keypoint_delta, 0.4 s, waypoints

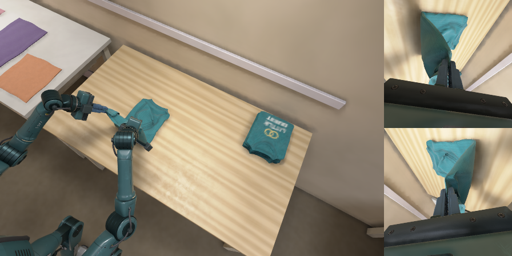R -218 827 433, -7 76 64, -39 57 -72, 4. L -364 823 516, 60 75 30, 38 -59 71, 4. Base. Camera 1844, 3 89 46, 100 -3 0

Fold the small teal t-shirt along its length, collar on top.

R492499483498504497502498503 L492500484497502495501497501 B518500500
